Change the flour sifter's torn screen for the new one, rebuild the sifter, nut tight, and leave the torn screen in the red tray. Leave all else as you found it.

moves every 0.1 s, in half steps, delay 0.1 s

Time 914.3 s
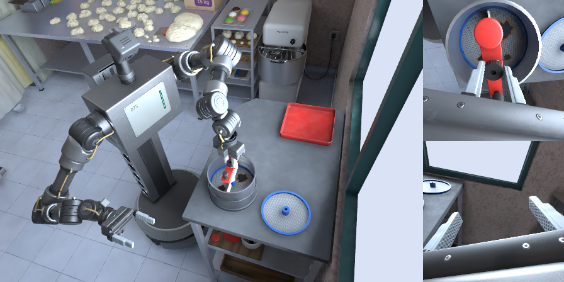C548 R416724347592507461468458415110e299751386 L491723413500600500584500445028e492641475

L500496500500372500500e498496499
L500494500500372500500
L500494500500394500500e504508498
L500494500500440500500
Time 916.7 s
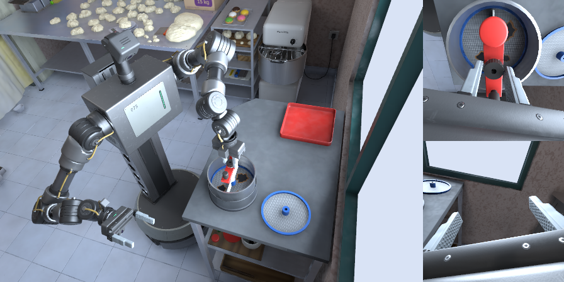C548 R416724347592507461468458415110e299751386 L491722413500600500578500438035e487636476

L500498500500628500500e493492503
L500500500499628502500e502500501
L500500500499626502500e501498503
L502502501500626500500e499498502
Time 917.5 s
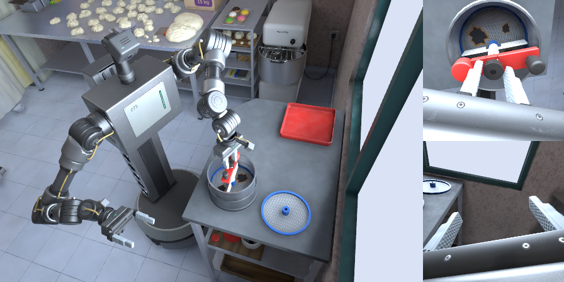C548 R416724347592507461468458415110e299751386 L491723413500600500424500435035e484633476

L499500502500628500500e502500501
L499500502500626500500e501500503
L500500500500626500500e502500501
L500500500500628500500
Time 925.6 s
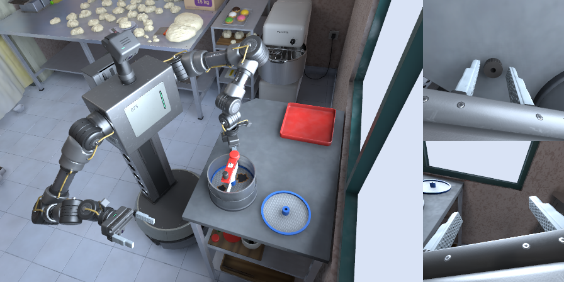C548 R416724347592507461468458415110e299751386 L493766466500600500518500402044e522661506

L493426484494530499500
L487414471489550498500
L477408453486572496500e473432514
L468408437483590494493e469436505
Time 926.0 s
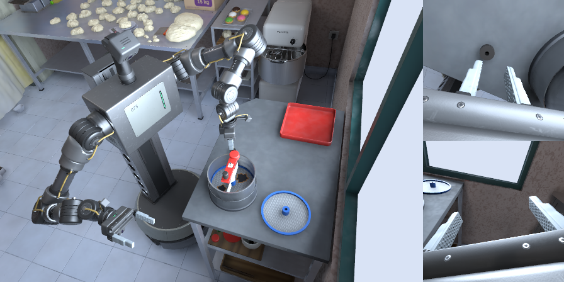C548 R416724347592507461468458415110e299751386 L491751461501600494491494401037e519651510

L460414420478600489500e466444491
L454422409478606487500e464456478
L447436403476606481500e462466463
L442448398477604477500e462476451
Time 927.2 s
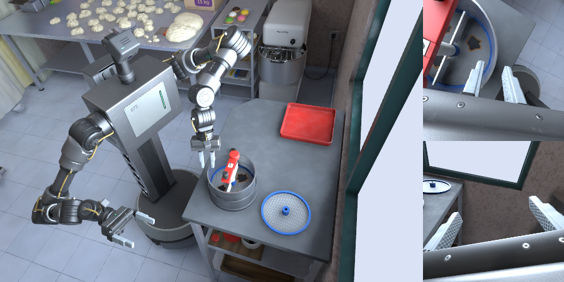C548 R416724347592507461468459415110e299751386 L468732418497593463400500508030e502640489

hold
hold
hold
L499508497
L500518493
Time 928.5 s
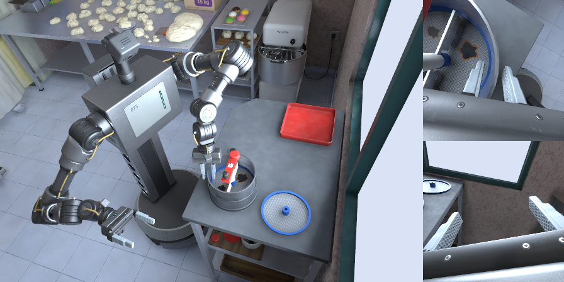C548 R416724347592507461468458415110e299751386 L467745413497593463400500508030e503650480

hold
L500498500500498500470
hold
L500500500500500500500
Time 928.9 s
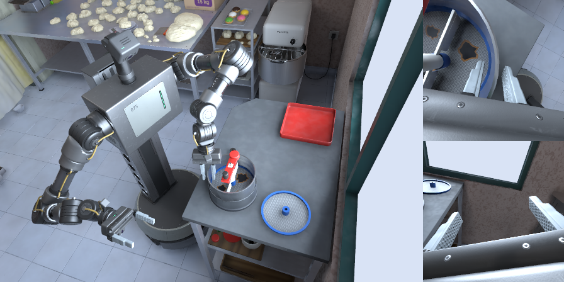C548 R416724347592507461468458415110e299751386 L467746413497593463400500508030e503651480

hold
hold
hold
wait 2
L502490501e493486503
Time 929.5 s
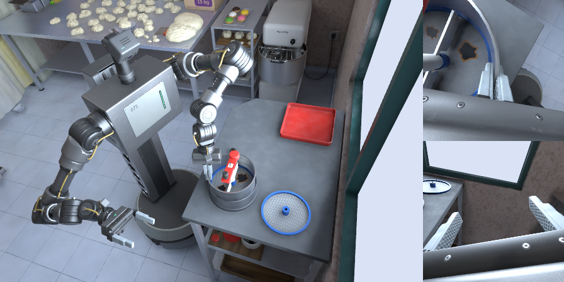C548 R416724347592507461468458415110e299751386 L467746413497593463400500508004e503651480

L502476501
L500452500
L499432502
L499412502
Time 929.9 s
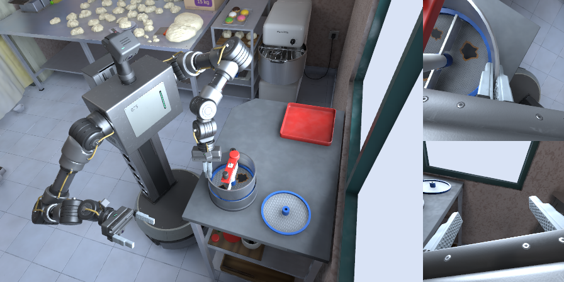C548 R416724347592507461468458415110e299751386 L467740413496593463400499508004e502647482

L500402500
L500398500e474436536
L502400501e474440536
L504404505e476446537
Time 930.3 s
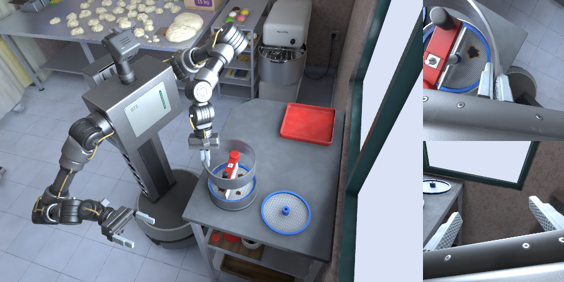C548 R416724347592507461468458415110e299751386 L467721413496593463400499508004e499636488

L509412508e482456538
L524430519e494466545
L540448531e509478555
L563472550498498499500e528492566
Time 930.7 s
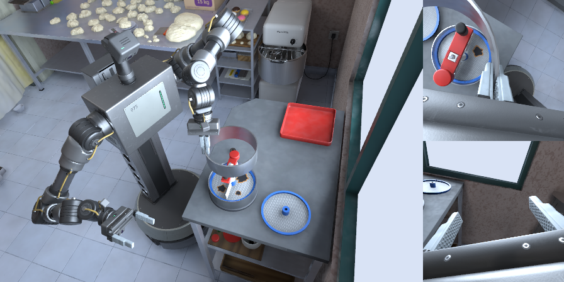C548 R416724347592507461468459415110e299751386 L470705415496593463400499508004e496627497

L583492564501496498500e541504576
L598510573501492498500e547514582
L605522574501490498500e547522582
L604532567499488497500e545528576
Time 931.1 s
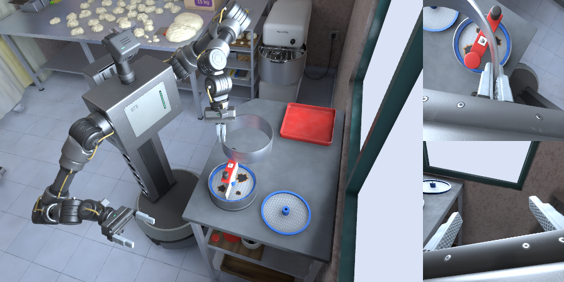C548 R416724347592507461468458415110e299751386 L484704426497593463400499506004e504628511

L598542559499486497500e540534561
L586560547501484498500e537540543
L572580539501484498500e537548527
L555600528501486498500e539556509
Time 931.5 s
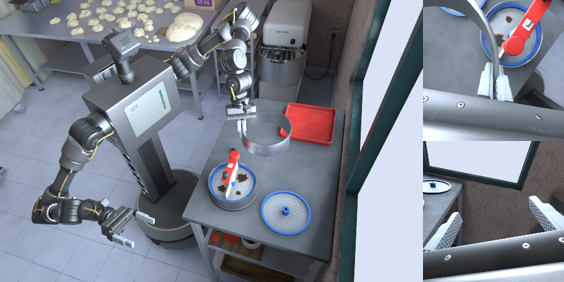C548 R416724347592507461468458415110e299751386 L504713438500593462400499496004e513635525

L541616520499486497500e538564495
L527624514500486496500
L515624509499488497500
L509616505501492498500
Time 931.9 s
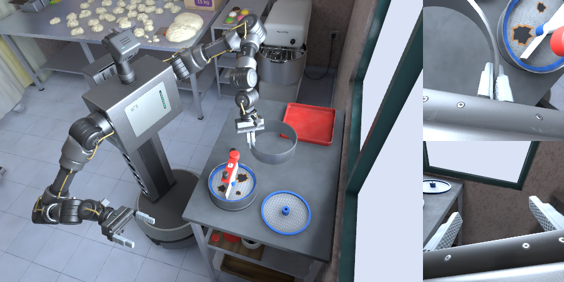C548 R416724347592507461468458415110e299751386 L514739443505593463401499486004e521648525

L505602503501494498500
L502578501e513546475
L499554502
L499528502
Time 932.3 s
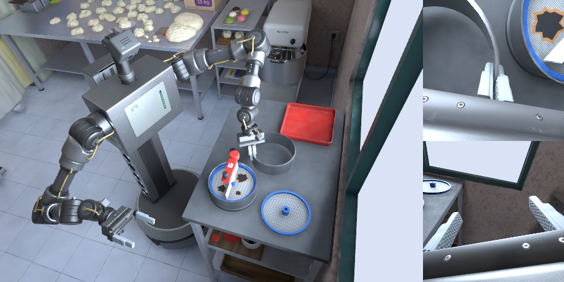C548 R416724347592507461468458415110e299751386 L515757443506593463402499482004e526662520

L497512501e504518498
hold
hold
hold
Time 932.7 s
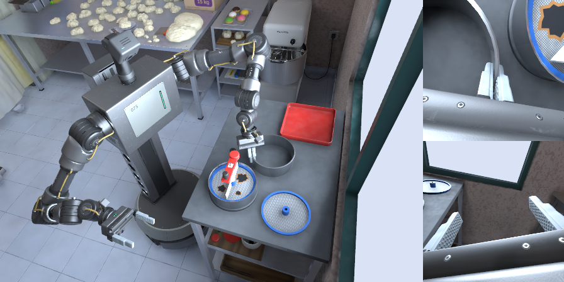C548 R416724347592507461468458415110e299751386 L514761443507593463402500482004e527666520

hold
L500500500500500500526
hold
hold
hold
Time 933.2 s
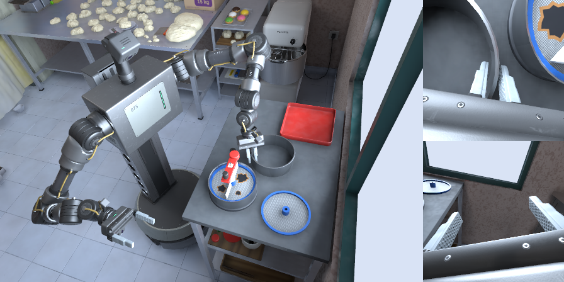C548 R416724347592507461468458415110e299751386 L514761443507593463402500482018e527666520

hold
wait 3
R511502509502498501484 L500492504
R524506522504494500469 L499482509500500500518
R546510539507490500500 L498466515500498500500
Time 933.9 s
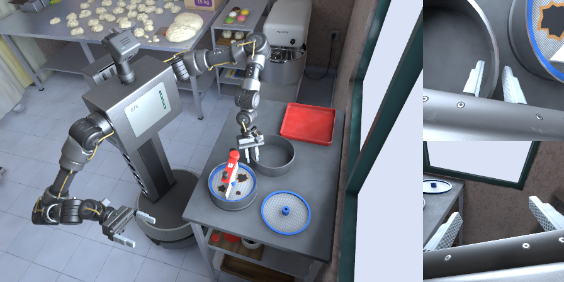C548 R417724348592508462469459414110e299751386 L514760443507593463402500482030e527666520

R568514555512486500460 L499452521500496500500
R588518571513482501469 L504438528503488499500
R598522582516480500466 L511432532507480497500
R603524590518478501500 L514440532508474498500
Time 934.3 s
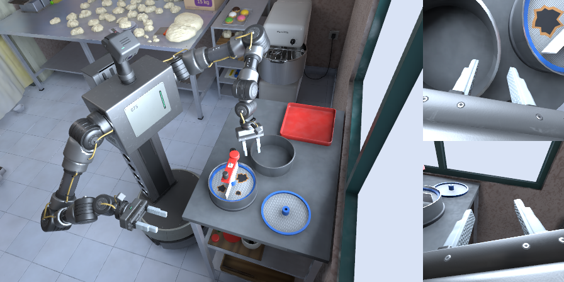C548 R432727360596511473477466409058e309754380 L515750448509593464403501477048e526660525

R602524591520476502500 L516454528508474498500
R600526593519476504500 L512472519505480499500e485466498
R598526596519478504500 L510484511505488499500e490476494
R592526599517478506500 L505494503503494499500
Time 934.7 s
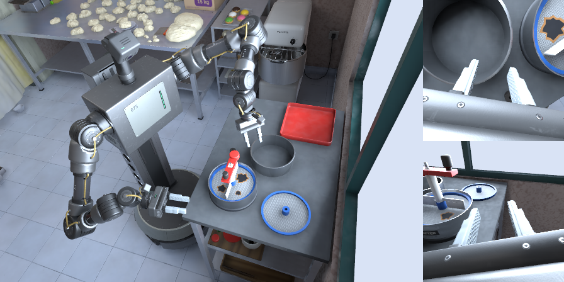C548 R450732375598514487490477403046e332762376 L517742453515594470407503463048e523651527

R588526602517478506500
R585528603519478507500
R584526602519480507500
R576522590517480506500
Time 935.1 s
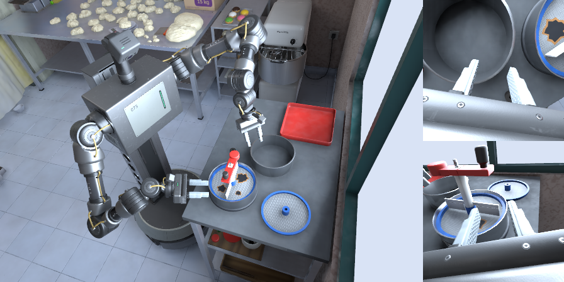C548 R468737395598518503505489401046e354768380 L518741453516594472408504460048e522650526

R567516571513484505500
R549510546510488503500
R532506528
R514502511502496501500
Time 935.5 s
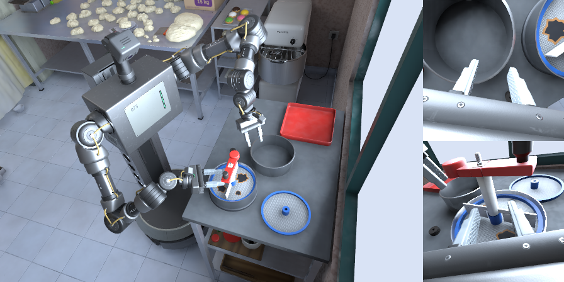C548 R483741411596521517517499402046e369770386 L518741453516595472408504460048e522650526

hold
hold
hold
hold
R506500501
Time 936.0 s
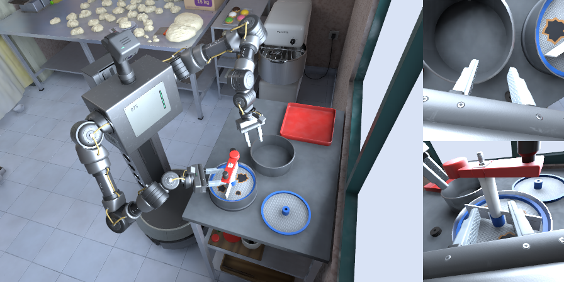C548 R484741412596521518519500402046e371769386 L518741453516595472408504460048e522650526

R514500504
R529500506
R539500509
R542500509
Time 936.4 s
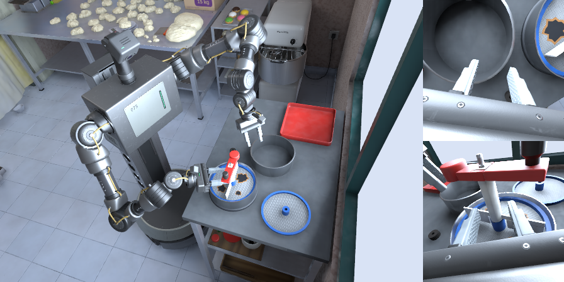C548 R487741412596521518519500402046e374769387 L518741453516595472408504460048e522650526

R537500508e535504523
R526500504e525504520
R515500502e514502511
R506498501500502500500e505498503
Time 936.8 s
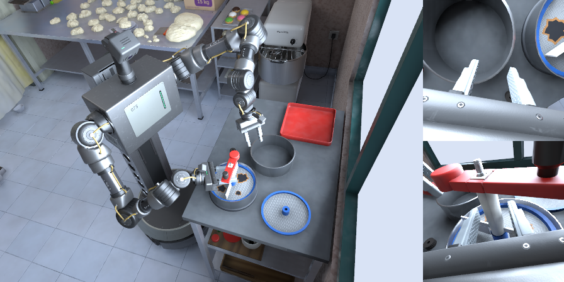C548 R494741414596521518519500402046e381770391 L518741453516595472408504460048e522650526

hold
hold
R500500500500500500465
hold
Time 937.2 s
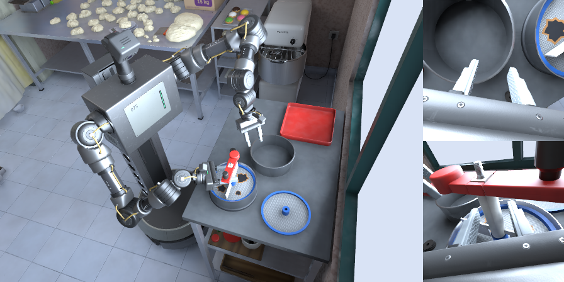C548 R495741414596521517518500402046e381770392 L518741453516594472408504460048e522650526

hold
hold
hold
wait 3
R498490499
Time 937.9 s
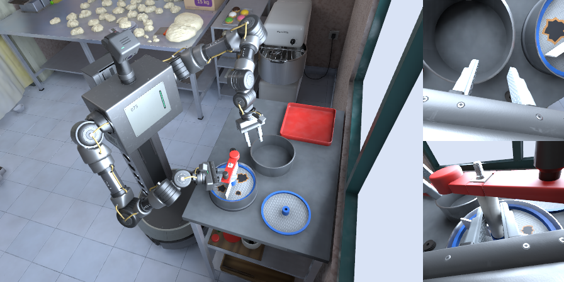C548 R495741414596521517518500402023e381770391 L518741453516595472408504460048e522650526

R498478499
R500456500
R499436502
R499418502
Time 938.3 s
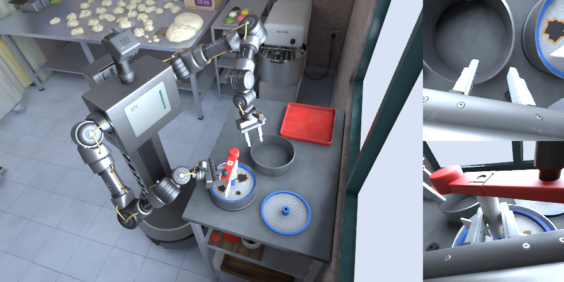C548 R495735414596521517518500402023e384767389 L518741453516595472408504460048e522650526

R500406500
R500402500
R497404498500498500500
R489414496500494500500e541408443
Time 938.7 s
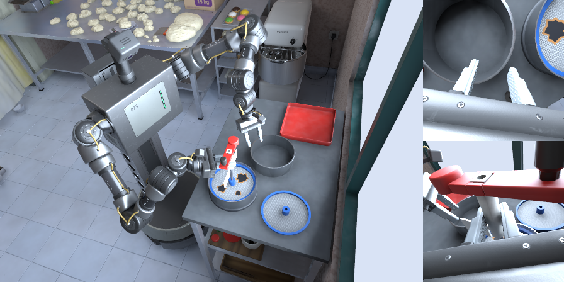C548 R495717414596521517518500402023e395753377 L518741453516595472408504460048e522650526

R478422489500490500500e520416447
R459438480502482501500
R435456468502474501500
R409474457500466500500
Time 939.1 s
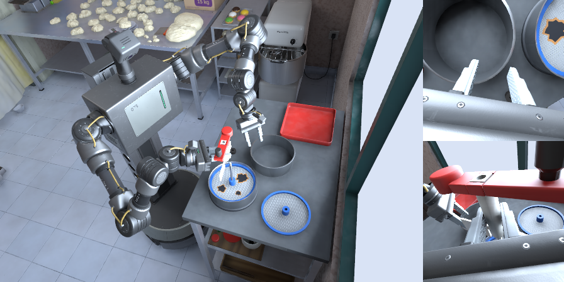C548 R489703411594521526527500404023e399736366 L518741453516595472408504460048e522649526

R392486451500462500500
R383496451501460498500
R380504451501460498500
R390506457501466498500e391506479
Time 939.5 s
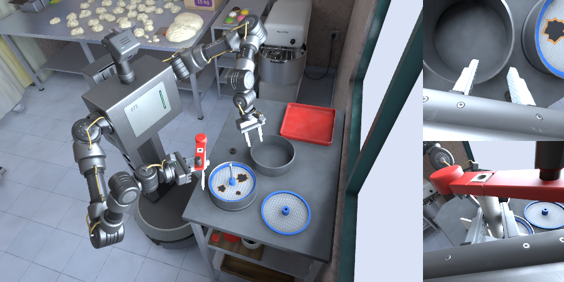C548 R468701402585521549550500413023e378733354 L518741453516595472408504460048e522650526

R405506464500472500500
R432504473500480500500
R457502481500488500500
R479500492
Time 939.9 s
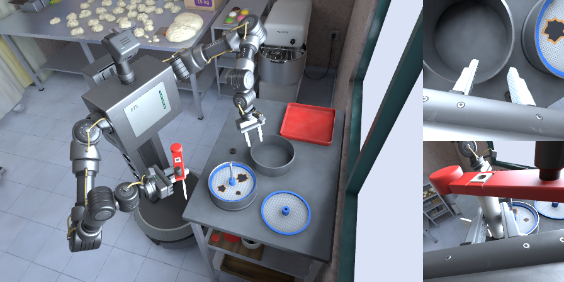C548 R451702395576521562563500422023e359733351 L518741453516595472408504460048e522650526

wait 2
R500500500
hold
L496500495
L488498486498502499500
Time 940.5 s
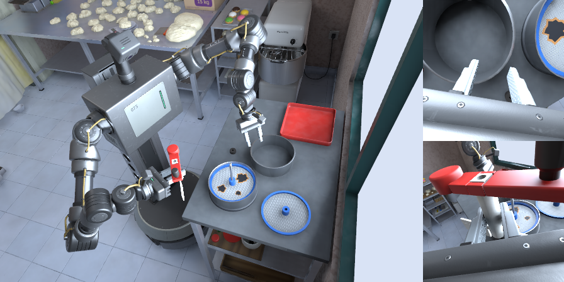C548 R449702394574521563565500424023e356733350 L518741453516595472408504460048e522650526

L475496468494506499500
L459494448485512498500
L444492427478518498500
L432492410472522497500e497512454
